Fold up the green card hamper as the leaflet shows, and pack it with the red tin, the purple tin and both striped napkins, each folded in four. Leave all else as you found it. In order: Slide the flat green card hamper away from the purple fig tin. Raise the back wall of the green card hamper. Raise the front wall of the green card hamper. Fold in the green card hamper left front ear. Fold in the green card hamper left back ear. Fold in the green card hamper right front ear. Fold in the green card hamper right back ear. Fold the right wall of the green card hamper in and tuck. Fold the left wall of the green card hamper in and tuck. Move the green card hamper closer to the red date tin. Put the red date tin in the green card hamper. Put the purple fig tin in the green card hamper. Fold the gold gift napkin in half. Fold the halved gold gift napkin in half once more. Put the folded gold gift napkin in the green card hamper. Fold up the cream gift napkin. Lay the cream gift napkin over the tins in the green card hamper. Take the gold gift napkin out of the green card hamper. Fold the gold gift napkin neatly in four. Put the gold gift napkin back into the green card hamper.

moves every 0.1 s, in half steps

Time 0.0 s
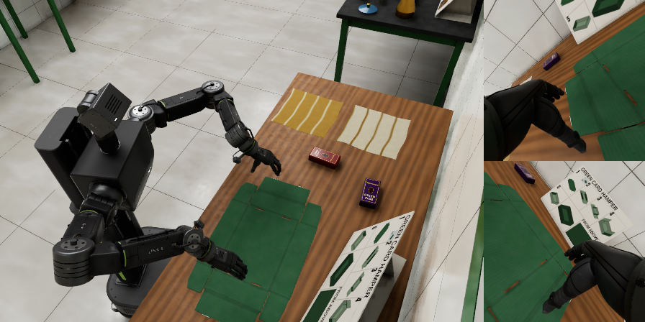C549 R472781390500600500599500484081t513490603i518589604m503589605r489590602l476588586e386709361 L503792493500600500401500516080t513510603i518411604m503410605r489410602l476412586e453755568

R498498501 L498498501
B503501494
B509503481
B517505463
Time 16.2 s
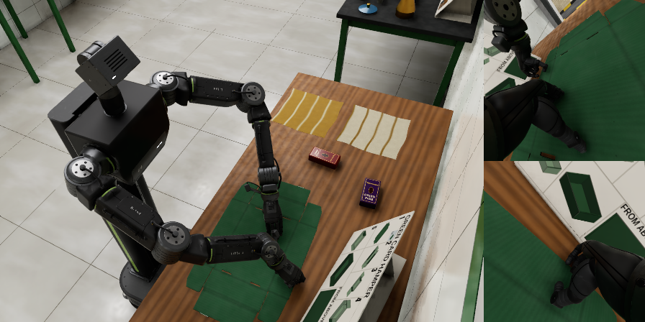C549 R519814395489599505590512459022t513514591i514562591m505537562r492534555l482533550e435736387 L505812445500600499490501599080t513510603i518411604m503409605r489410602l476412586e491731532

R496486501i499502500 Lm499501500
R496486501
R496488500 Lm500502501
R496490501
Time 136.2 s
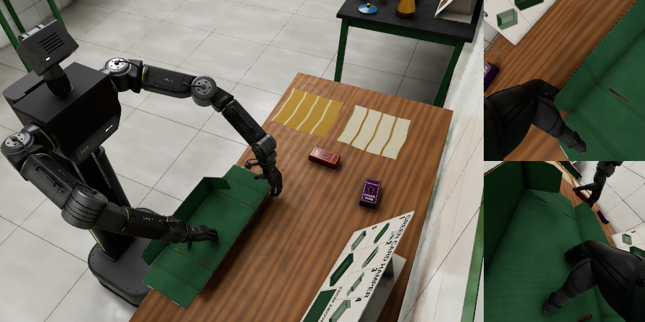C549 R443812432499600500587501549081t513490603i517589604m503590605r490590602l477587586e380711402 L501804486465591522431459560080t512511603i517415605m503410605r490410602l477412586e450721534

L454476537494518507500e509466569
L450476532493524509500i501496499e504472565
L447476525491524510500i501495498
L446476514492526512500
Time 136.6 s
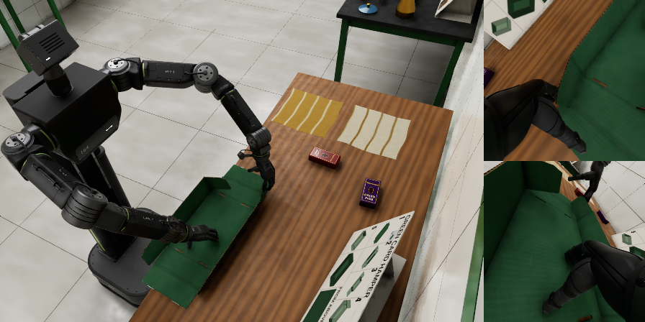C549 R443812432499600500587501549081t513490603i517589604m503590605r490590602l477587586e380711402 L494800491464591522440459568080t512511603i518412605m503410605r490410602l477412586e452715545

L442478505492526512500i500497499
L443480496492528512500
L442482488490528512500i500497499
L445484478490526512500
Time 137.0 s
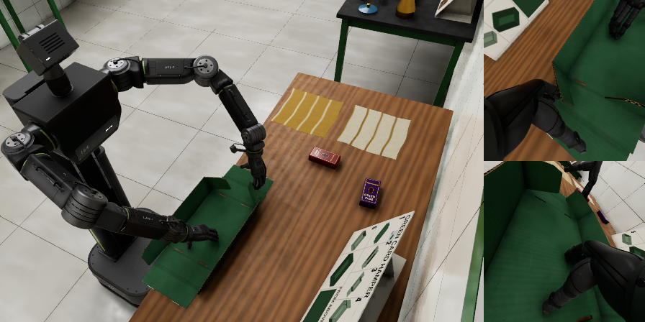C549 R443812432499600500587501549081t513490603i517589604m503590605r490590602l477587586e380711402 L485797491462589524453459578080t512511603i517409604m503410605r490410602l477412586e451713551

Rm500501501 L445486470490526512500
L450490464491526510500i501500500
L452492458491524510500i501501500
L455494455491524510500
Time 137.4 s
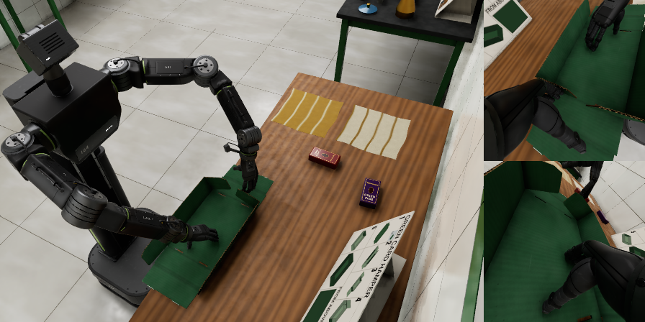C549 R443812432499600499587501549081t513490603i517589604m503590605r490590602l477587586e380711402 L477795486460588525467461586080t512511603i517410604m503410605r490410602l477412586e451714551

L461496453490522508500i501500500
L465498449490522508500e501514463
L470502445488522507500i501497499e501514457
L478506442488522507500i500498499e501524446
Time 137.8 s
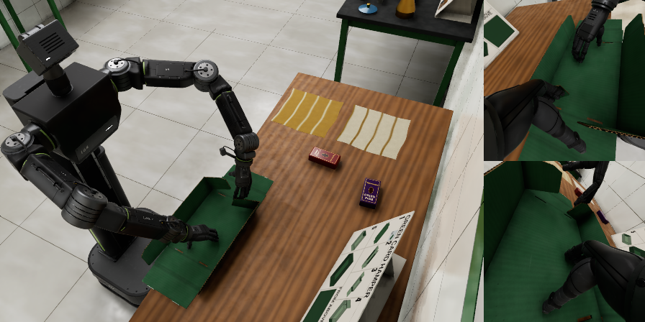C549 R443812432499600499587501549081t513490603i517589604m503590605r490590602l477587586e380711402 L472795479459588525480465591080t512511603i518412605m503411605r490410602l477412586e451716546

L486508441490522506500
L494508445490522506500
L498510449491520505500i500498499
L502510456493516503500
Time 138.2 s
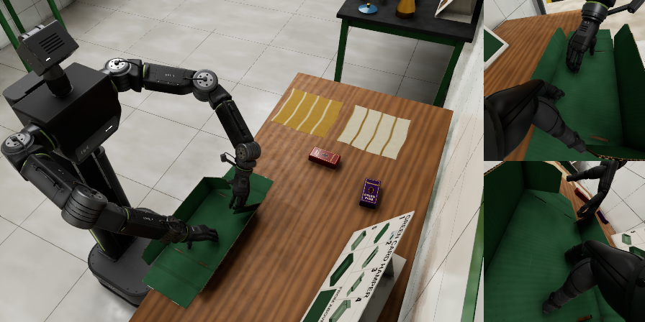C549 R443812432500600500587501549081t513490603i517589604m504590605r490590602l477587586e380711402 L470796470459588525492470595080t512511603i518414605m503411605r490410602l477412586e451721537

Rm499501500 L503510463494512502500
L506508470494508502500
L504506477496506501500
hold
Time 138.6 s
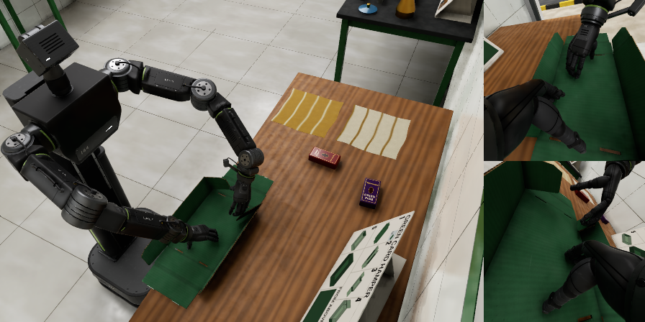C549 R443812432499600500587501549081t513490603i517589604m503590605r490590602l477587586e380711402 L471798464459588524498472596080t512511603i518414605m503411605r490410602l477412586e449725530

L500502494
hold
Ll499499499
hold
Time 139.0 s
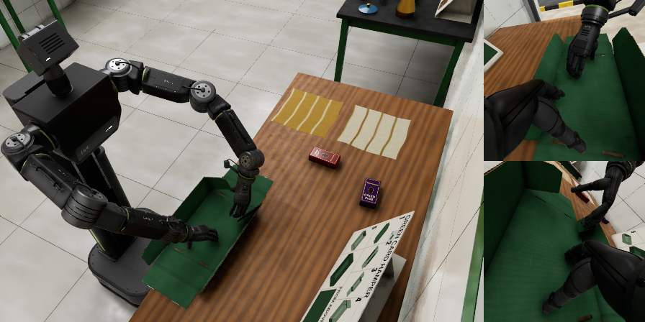C549 R443812432499600500587501549081t513490603i517589604m503590605r490590602l477587586e380711402 L471798464459588524499473596080t512511603i518414605m503411605r490410602l477413586e449725529

hold
hold
Rm499500501
L497498503
L496492512502498499500l499497498
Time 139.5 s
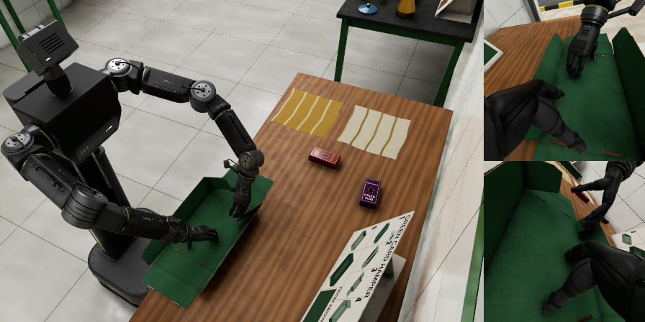C549 R443812432499600500587501549081t513490603i517589604m503590605r490590602l477587586e380711402 L471798464459588524499473596080t512511603i518414605m503411605r490410602l477414587e449725529

L495488526504494499500l499496498
L494484541507488497500
L494482552509482495500l499496497
L497484559509478495500e511464567
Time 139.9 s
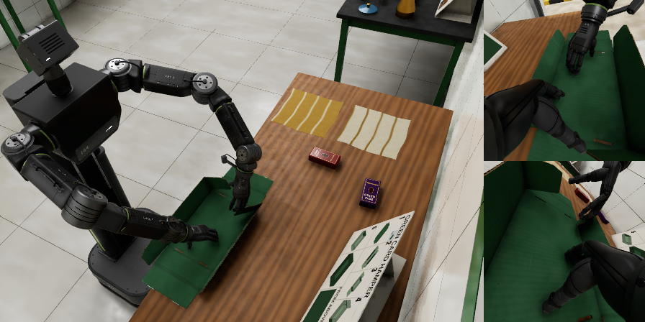C549 R443812432499600500587501549081t513490603i517589604m503590605r490590602l477587586e380711402 L470796470460588525492469595080t512511603i518414605m503411605r490410602l476411585e450722536

Rm500499501 L503486563510476494500l500499499e507464564
L512490564510474494500l500499500e506470554
L519492561510476494500l500499500e500474549
L529496558510476494500e499478537
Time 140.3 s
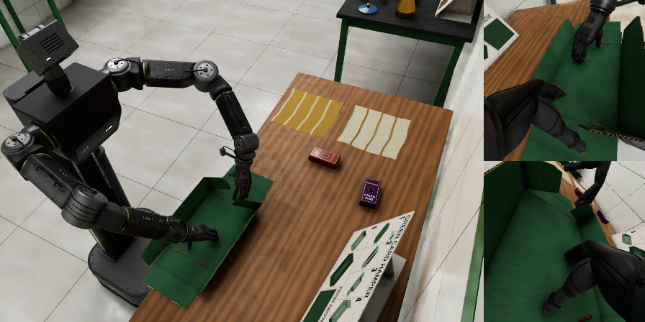C549 R443812432499600500587501549081t513490603i517589604m503590605r490590602l477587586e380711402 L473794480460588524478465591080t512511603i518414605m503411605r490410602l476411585e451716547

L535500553513476495500l500501500
L539502547513476495500
L540504543510478494500
L537504535510480494500
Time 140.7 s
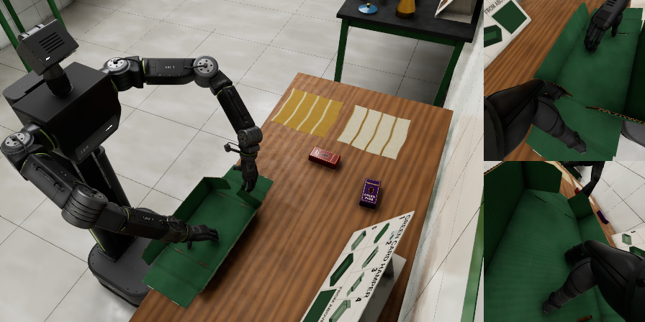C549 R443812432499600499587501549081t513490603i517589604m504590605r490590602l477587586e381711402 L479795487459588524465460585080t512511603i518414605m503411605r490410602l477415587e451714550

L532504528509482495500
L528504522509484495500
L521504516505488496500
hold
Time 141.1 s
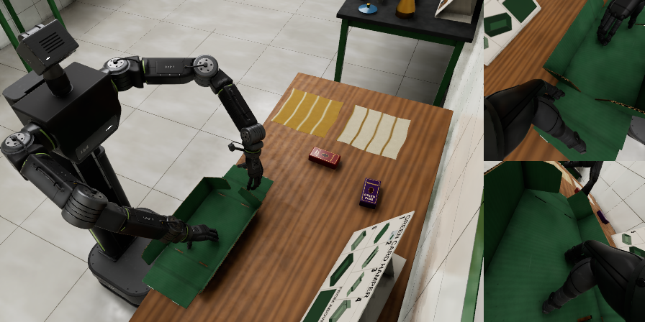C549 R443812432499600499587501549081t513490603i517589604m503590605r490590602l477587586e380711402 L483795491459588524457458580080t512511603i518414605m503411605r490410602l477415587e451713551

Rm499500502 L506500504
hold
L500498500502500499500
hold
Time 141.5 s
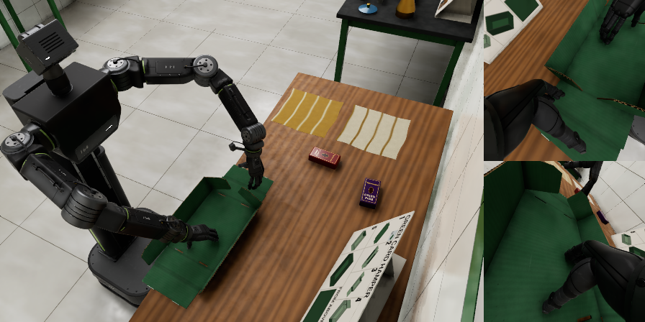C549 R443812432500600500587501549081t513490603i517589604m503590606r490590602l477587586e380711402 L484795491459588524456458580080t512511603i518414605m503411605r490410602l477415587e451714551

L499500498
Rm499500500
R496504500 L497498499499502498500
R493490498497504503500 L497492499498504494500
R492470497499510503500 L496484500496508489500
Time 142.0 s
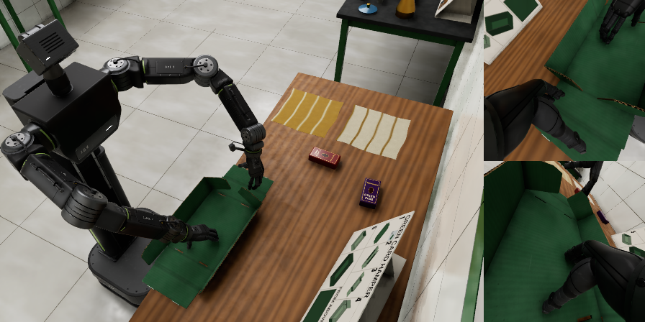C549 R443812432499600499588501548081t513490603i517589604m503590606r490590602l477587586e380710402 L484795491460588525457458580080t512511603i518414605m503411605r490410602l477415587e451713551

R490442495498514501500m500499500 L496476500494514483500
R485418495500518500500m501500499 L492468501491520478500
R481402495501522497500 L492462501489524472500
R465404492500522496500 L489458500488526468500e494468539
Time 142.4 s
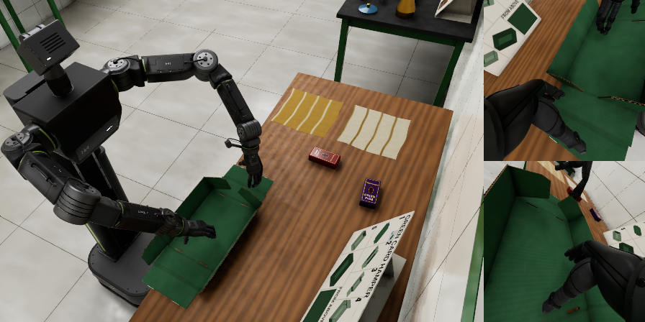C549 R441801431499600499592501540081t513490603i517589604m503589605r490590602l477587586e378700399 L484791491473593524460466585080t512511603i518414605m503411605r490410602l477415587e451710556

R440426493498518490500 L487458494486528469500e493470537
R412454493495512487500e405506419 L476462481485530472500
R390478493492506484500e381550407 L457474454483532479500
R379490493491502482500e359580406 L437484430482532488500
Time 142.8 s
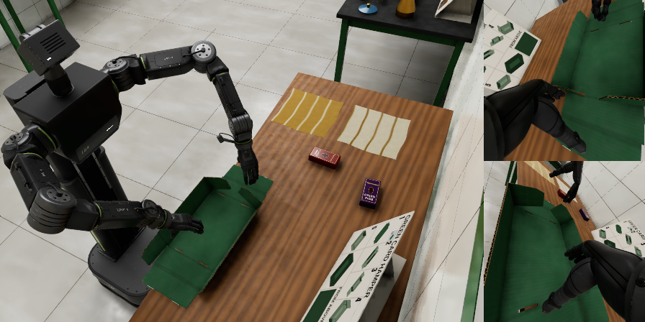C549 R430792430505600497595496532081t513490603i517589604m503590605r490590602l477587586e365697388 L482786488492598519470479593080t512511603i518414605m503411605r490410602l477415587e449705562

R378496494488500481500e347594420 L426492415482532492500
R377500492488500481500e341600439 L422496408481532496500
R377502492488500481500e343582455 L420498409481532496500
R375502492488500481500 L424510414482530498500
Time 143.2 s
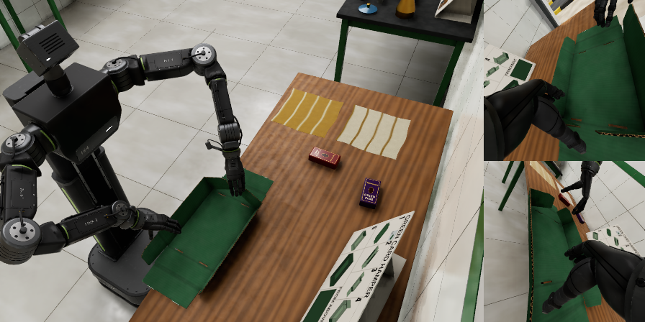C549 R412792429516598491594488533081t513490603i517589604m503590605r490590602l477587586e341712377 L471785474498599510487489599080t512511603i518414605m503411605r490410602l477415587e451706557

R375502492488500481500 L436536428485526499500
R374504495488500481500e347544499 L451564446489520500500
R376504494488500481500 L469588465493514498500
R378510495489500483500 L482598481
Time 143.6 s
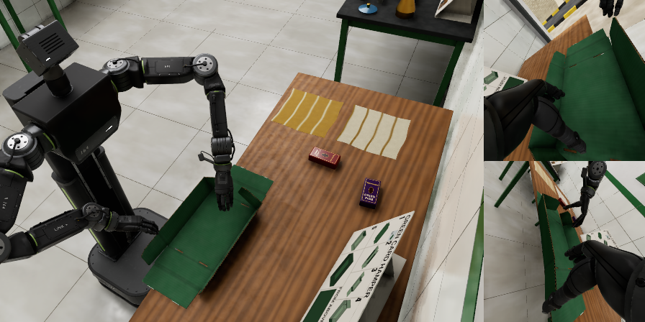C549 R393792428526595485592480534081t513490603i517589604m503590605r490590602l477587586e317719375 L462793464499600504499496600080t512511603i518414605m503410605r490410602l477415587e452712549

R385522497489500483500 L490596491497506499500
R399542500491500487500 L495586498e493556471
R429568504 L496574501e493546475
R460586502e502542510 L498558501
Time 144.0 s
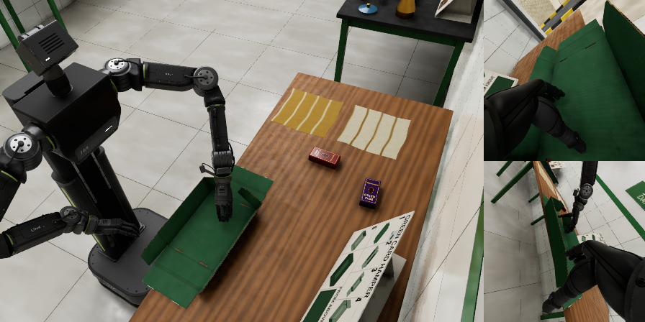C549 R377797427534592480590474534081t513490603i517589604m503590605r490590602l477587586e301722378 L461807462500600503502497600080t512511603i518414605m503410605r490410602l477415587e451721544

R491590499 L499544503
R509584495 L501530502
R518572491 L499516503
R518560491 L500512504500500500500
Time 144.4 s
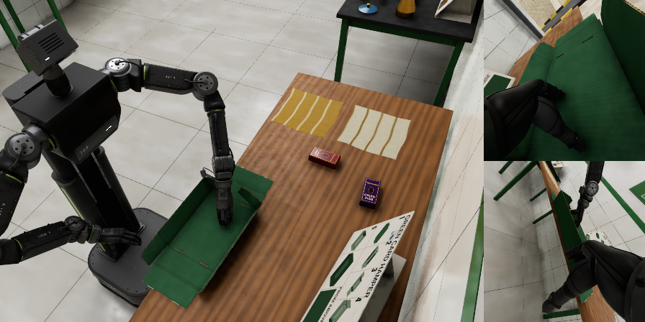C549 R376811426534592480590474535081t513490603i517589604m503590605r490590602l477587586e306729379 L461812462500600502502498600080t512511603i518414605m504411604r490410602l477415587e450725543

R516546492
R512532493 L499510503
R507518495
R504508499 Li500495498m499499501
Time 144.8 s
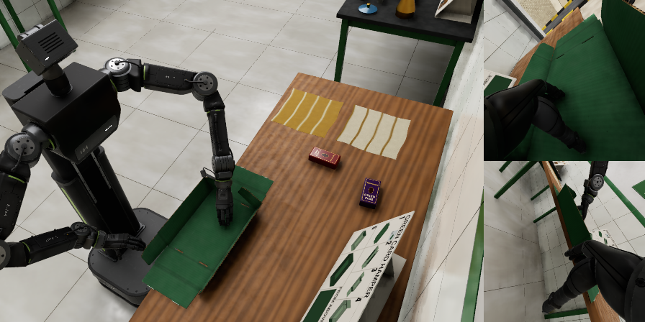C549 R379817425534592480590474535081t513490603i517589604m503590605r490590602l477587586e309733380 L461812462500600501502499600080t512511603i518414605m504411604r490410602l477415587e450725543

Lm499499502
Li500494498
Li500496498
Li500498499
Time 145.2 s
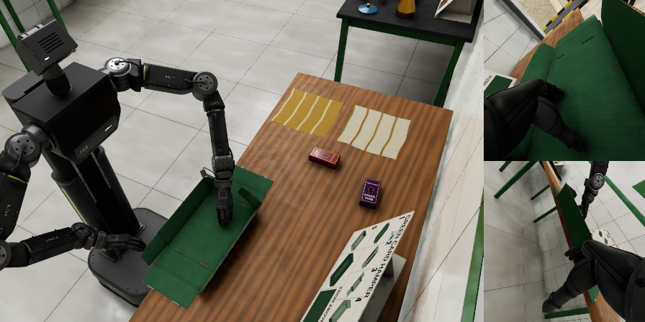C549 R379817425534592480590474535081t513490603i517589604m503590605r490590602l477587586e309733380 L461812462500600500502500600080t512511603i518410604m503411605r490410602l477415587e450725544

Li500501500
hold
R502500499 Lm499498501
hold
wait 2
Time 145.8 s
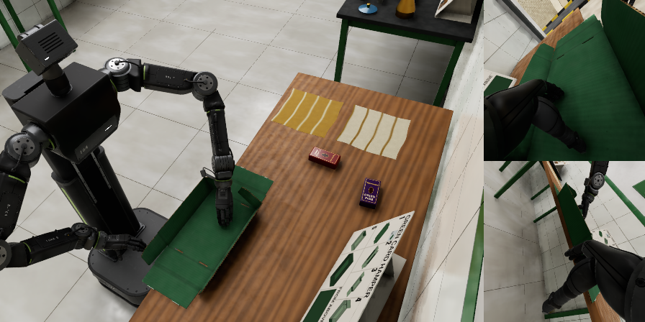C549 R379817425534592480590474535081t513490603i517589604m503590605r490590602l477587586e309733380 L461812462500600500502500600080t512511603i518411604m503411605r490410602l477415587e450725544

R505496490
R509492479 Lm499497501
R515486466500498500500
R521482460498498501500
